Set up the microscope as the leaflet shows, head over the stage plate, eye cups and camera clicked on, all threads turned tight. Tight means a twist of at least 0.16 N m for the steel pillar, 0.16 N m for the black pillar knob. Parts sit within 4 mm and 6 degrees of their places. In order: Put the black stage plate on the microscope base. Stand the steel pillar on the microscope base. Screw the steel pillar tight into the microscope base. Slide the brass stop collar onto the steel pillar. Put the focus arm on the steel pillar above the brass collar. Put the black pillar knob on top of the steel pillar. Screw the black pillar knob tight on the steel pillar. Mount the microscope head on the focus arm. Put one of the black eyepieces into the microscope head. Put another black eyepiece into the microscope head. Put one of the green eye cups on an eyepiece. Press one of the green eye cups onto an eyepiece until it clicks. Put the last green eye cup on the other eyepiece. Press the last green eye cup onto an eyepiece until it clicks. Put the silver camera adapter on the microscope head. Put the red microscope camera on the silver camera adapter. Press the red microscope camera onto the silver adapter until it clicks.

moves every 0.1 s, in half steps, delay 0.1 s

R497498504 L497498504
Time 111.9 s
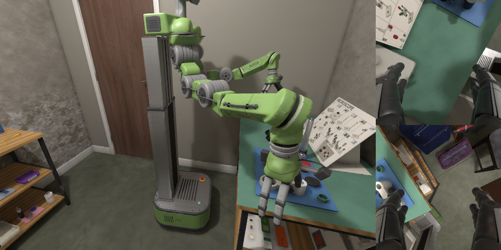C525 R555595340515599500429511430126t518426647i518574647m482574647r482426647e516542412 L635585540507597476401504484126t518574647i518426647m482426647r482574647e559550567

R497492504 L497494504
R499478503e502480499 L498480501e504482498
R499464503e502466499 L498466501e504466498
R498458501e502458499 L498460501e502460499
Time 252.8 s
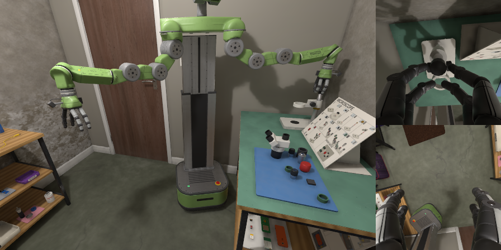C525 R355588449504599486413510549126t518426647i518574647m482574647r482426647e412532506 L719580554494600503462500407037t519526647i518473647m482487644r482514644e646521556

L502498487498392499500m500493501
L505500486498384499500
L509498487500380500500r500502500
L510498490500380500500m500499500
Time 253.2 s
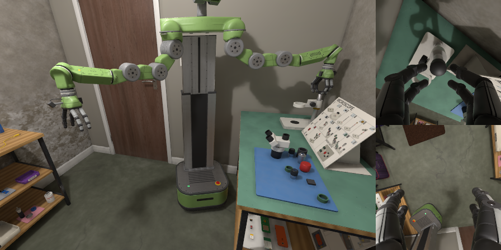C525 R355588449504599486413511549126t518426647i518574647m482574647r482426647e412532506 L719580550494600497538500407043t519529647i518470646m482472646r482528646e646526557

L513498492500380500500
L513500495500380500500
L516498499498380499500
L515500503498382499500
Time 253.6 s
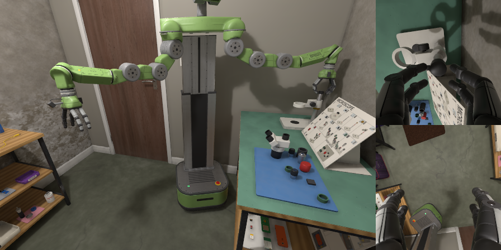C525 R355588449504599486413511549126t518426647i518574647m482574647r482426647e412532506 L722580548497600494591500458043t519529647i518470646m482471646r482529646e648529556

L514500507500382500500
L515498510500380500500
L512498511500380500500
L510498514500380500500
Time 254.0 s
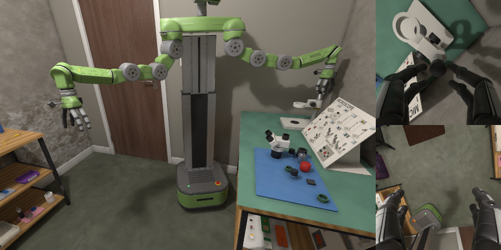C525 R355588449504599486413511549126t518426647i518574647m482574647r482426647e412532506 L726580549503600494586500550043t519529647i518470646m482471646r482529646e648531557

L506498516498382499500
L504498519498380499500
L499500519500380500500
L498498518500380500500
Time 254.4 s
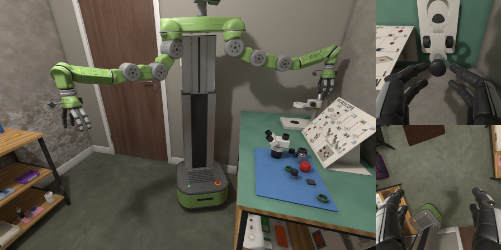C525 R355588449504599486413511549126t518426647i518574647m482574647r482426647e412532506 L727580552507600498519500598043t519529647i518470646m482471646r482529646e648532557

L493500517500380500500
L489500516499382502500
L487500513499382502500
L485498511500380500500
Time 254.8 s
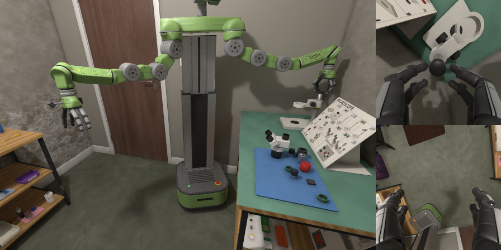C525 R355588449504599486413511549126t518426647i518574647m482574647r482426647e412532506 L727580555506600504447500585043t519529647i518470646m482471646r482529646e648533557

L483498508500380500500
L482498505500382500500
L483500500500384500500
L485498497500398500500
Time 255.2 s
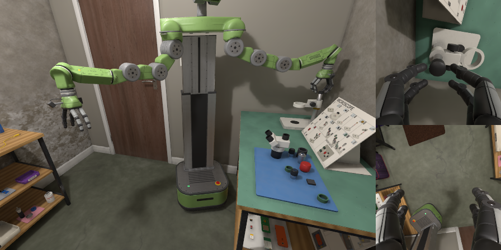C525 R355588449504599486413511549126t518426647i518574647m482574647r482426647e412532506 L723580557501600506400500505043t519529647i518470646m482471646r482529646e647533557

L488498497500418500500
L493498500500452500500
hold
hold
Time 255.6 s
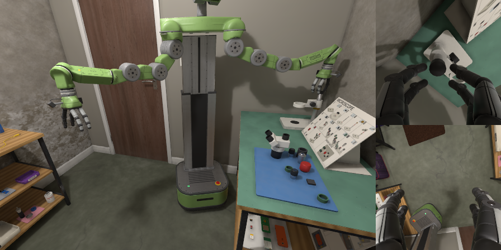C525 R355588449504599486413511549126t518426647i518574647m482574647r482426647e412532506 L721580556497600506414500449043t519529647i518470646m482471646r482529646e647534556

L499498502500500500500
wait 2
Lt500497500i500502500m500503500r500498500
Lt500491500i500508500m500508500r500492500
Lt500489500i500511500m500512500r500489500
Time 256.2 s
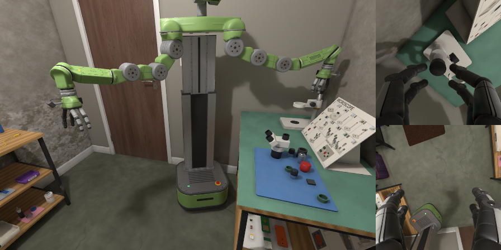C525 R355588449504599486413511549126t518426647i518574647m482574647r482426647e412532506 L721580556497600506415500448040t519527647i518471646m482472646r482528646e647533556

Lt500495500i500510500m500505500r500490500
Li500499500m500505500r500495500
L499500502498504499500t500493498i500509498m500508498r500494498
L502500504500530500500t500480492i500525489m500524489r500479490
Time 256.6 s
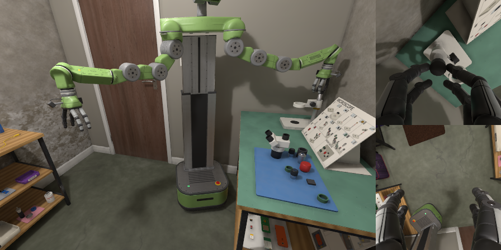C525 R355588449504599486413511549126t518426647i518574647m482574647r482426647e412532506 L721580556497600506414500448030t519521647i518476647m482481646r482518646e647533556

L505500506500562500500t500471486i500539480m500535480r500466481
L511498505500592500500t500473487m500526485r500474485
L514498505500608500500t500477490i500534485m500515492r500484492
L516498501500616500500t500480491i500531487m500512494r500487494
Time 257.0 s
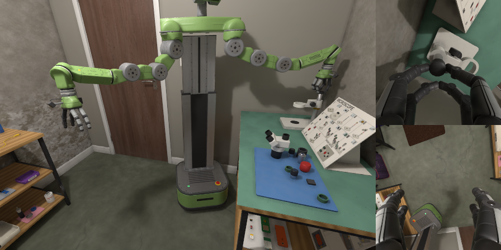C525 R355588449504599486413511549126t518426647i518574647m482574647r482426647e412533506 L722580557499600507401500485025t519518646i518478646m482496640r482506641e647534557

L516498499500620500500t500481492i500528488m500510495r500489495
L513498495500620500500t500483493i500526489m500509496r500491496
L511498491500618500500i500525490m500508496r500492496
L508498488500618500500t500484494i500524491m500507497
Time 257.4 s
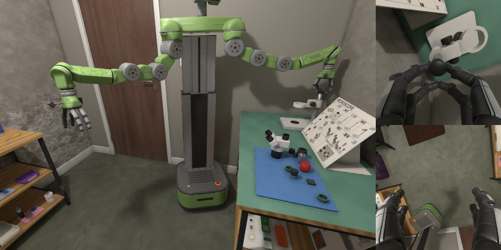C525 R355588449504599486413511549126t518426647i518574647m482574647r482426647e412532506 L726580556505600505430500571025t519519646i518477646m482495641r482506642e648532557

L506498487498620499500t500485494r500493497
L503498485498620499500i500523491m500506497r500494497
L499498484500620500500
L493498485500620500500t500486495i500522492m500505498r500495498
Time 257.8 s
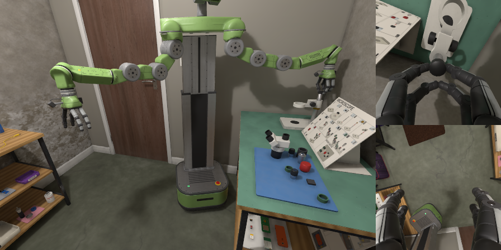C525 R355588449504599486413511549126t518426647i518574647m482574647r482426647e412532506 L728580552507600499507500600026t519519646i518478646m482495641r482507642e648531557

L492498487500618500500i500521492
L488498489500618500500
L485498490500620500500m500504498
L483498493498620499500i500520493r500495498
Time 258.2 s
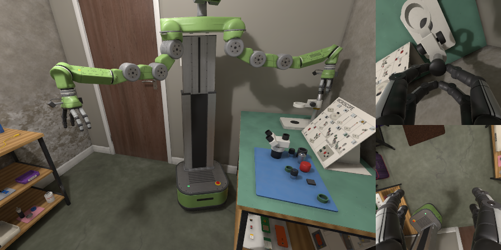C525 R355588449504599486413510549126t518426647i518574647m482574647r482426647e412532506 L726580549504600495580500560026t519519647i518478646m482495642r482507642e648530557

L482498498498618499500t500486495r500496498
L482498502500618500500
L481498504500620500500
L483498508500620500500
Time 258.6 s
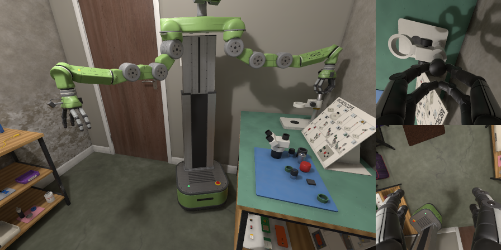C525 R355588449504599486413511549126t518426647i518574647m482574647r482426647e412533506 L723580548500600493600500491026t519519647i518478646m482494642r482507642e647527557

L483498510500620500500
L485498514501618498500
L489498516501618498500t500487495i500519494m500503499
L492498519500620500500r500497499
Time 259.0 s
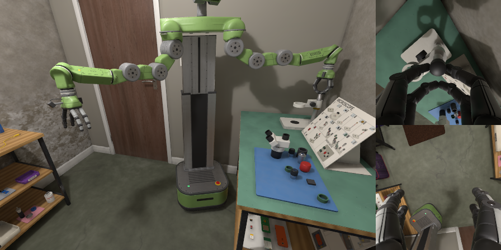C525 R355588449504599486413511549126t518426647i518574647m482574647r482426647e412533506 L720580550495600497550500413026t519520647i518478646m482494642r482507642e646523556

L495498518500618500500
L498498518500602500500
L500498514500582500500
L502498508500548500500
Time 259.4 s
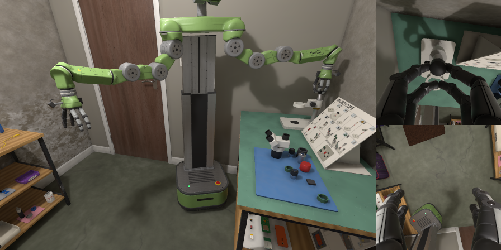C525 R355588449504599486413511549126t518426647i518574647m482574647r482426647e412533506 L719580553494600501482500402026t519520647i518478647m482494642r482507642e646518557

L499498504500518500500
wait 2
Lt500491497i501514496m500502499r500498499
Re500498500 Lt500497499i500505499m500501500r500499500e500510500
Lt500501500i500499500m500499500r500501500
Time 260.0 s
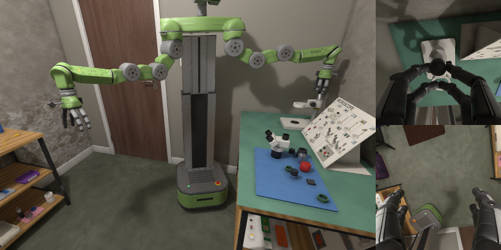C525 R355588449504599486413511549126t518426647i518574647m482574647r482426647e412532506 L719580554494600502461500408026t519520647i518478647m482494642r482507642e646516557

Lt500501500i500499500m500499500r500501500
Re500498500 Lt500501500i500498500m500498500r500502500e500508500
L499500502500496500500t500502500i500498500m500497500r500503500
L498500499500470500500t500505499i500495499m500491501r500509501
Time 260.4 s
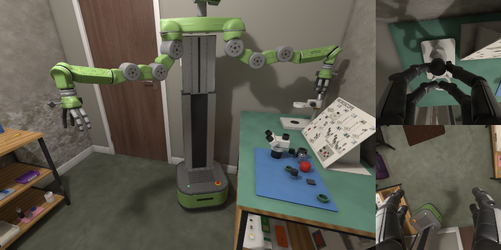C525 R355588449504599486413511549126t518426647i518574647m482574647r482426647e412532506 L719580554494600502461500408031t519522647i518475647m482493642r482509643e646518557

L497498493500440500500t500508500i500493500m500483503r500516503
L498498489500410500500t500506500i500495500m500483504r500515503
L502498487500392500500i500499500m500487503r500511503
L505498486500384500500r500506502
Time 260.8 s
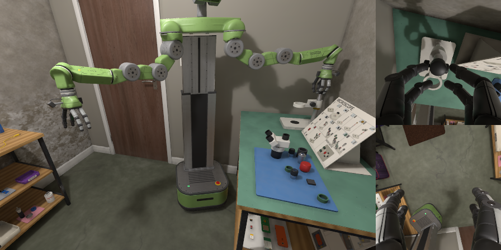C525 R355588449504599486413511549126t518426647i518574647m482574647r482426647e412532506 L719580553493600501489500401042t519528647i518470647m482481644r482520645e646521556

L506498487498382499500r500504501
L510500490498382499500m500498500
L513500492499382502500
L515498496499382502500
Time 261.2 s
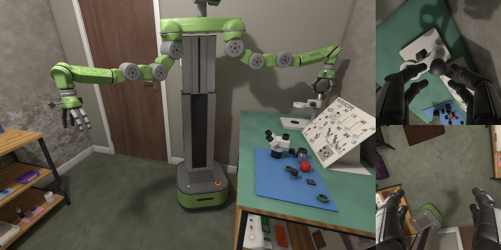C525 R355588449504599486413511549126t518426647i518574647m482574647r482426647e412532506 L720580549496600495573500432044t519530647i518470647m482472646r482529647e647527557

L516498499500382500500
L515500503500382500500
L515498506500382500500
L513498509500382500500
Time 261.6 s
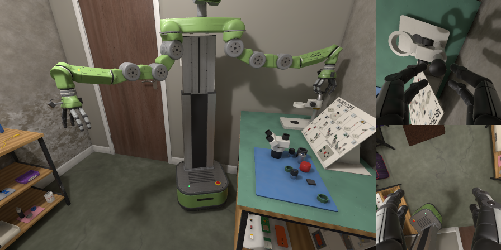C525 R355588449504599486413511549126t518426647i518574647m482574647r482426647e412532506 L724580548500600493600500499044t519530647i518470647m482471646r482529647e648529557

L512498511500382500500
L510500514500382500500
L508500517500382500500
L504500519500382500500
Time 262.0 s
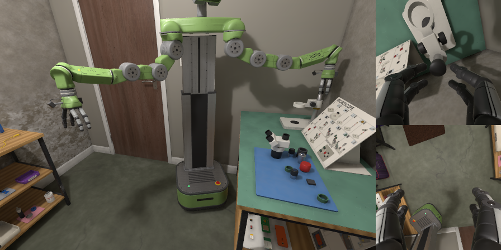C525 R355588449504599486413511549126t518426647i518574647m482574647r482426647e412532506 L727580550505600496559500581044t519530647i518470647m482471646r482529647e648531557

L499498519500382500500
L496498517500382500500
L493498517500382500500
L490500515500382500500
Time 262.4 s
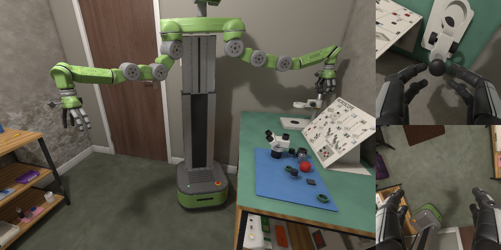C525 R355588449504599486413511549126t518426647i518574647m482574647r482426647e412532506 L727580554507600501479500598044t519530647i518470647m482471646r482529647e648533557

L488500514500382500500
L485500511500382500500
L484498509500382500500
L482500505500384500500
